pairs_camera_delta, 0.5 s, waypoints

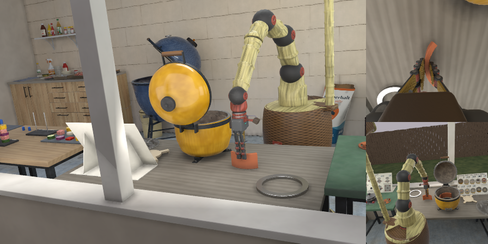R 276 149 1713, 11 96 25, 49 -28 83, 13. Base. Camera 671, -11 -96 -25

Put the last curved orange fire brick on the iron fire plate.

position x=-47 y=-172 z=-11 rotation rx=+2.4 ry=+19.6 rz=+5.1 grip=-13
